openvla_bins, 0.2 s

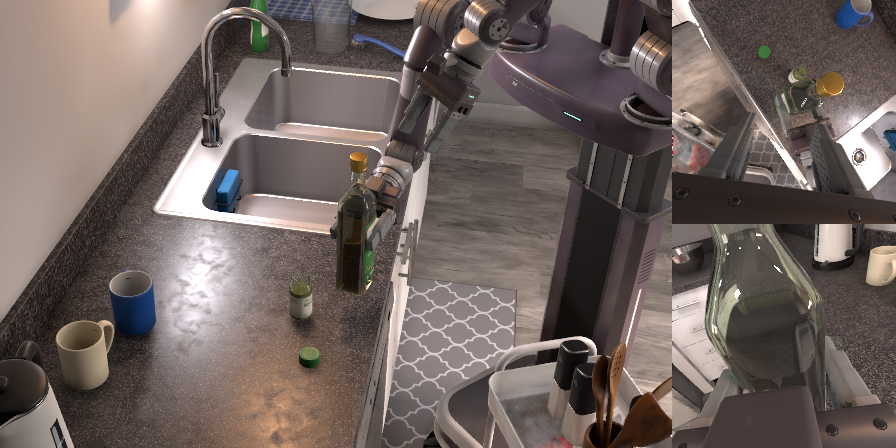R 33 22 1762, -46 70 -54, -88 -28 38, 66. L 143 -152 1639, -48 81 34, -59 -58 56, 55. Camera 1189, 2 -82 -57

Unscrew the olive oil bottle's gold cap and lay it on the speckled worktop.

128 128 128 128 128 128 152 128 128 128 128 128 128 149
